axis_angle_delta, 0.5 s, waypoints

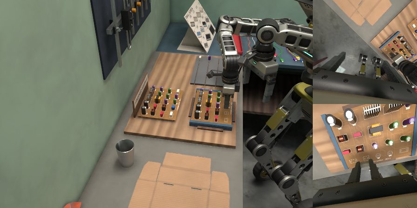R 450 -30 97, -1 0 -100, -52 -85 0, 25. L 490 191 326, 0 0 -100, 0 -100 0, 110. Base. Camera 1054 882 905, -23 -76 -60, -95 32 -3

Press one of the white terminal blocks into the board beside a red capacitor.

right position: 1.9 4.1 -2.9; rotation: 0.33 -0.90 0.28 0.4; gripper: 0.0
left position: 0.0 0.0 0.0
base: 0.0 0.0 0.0
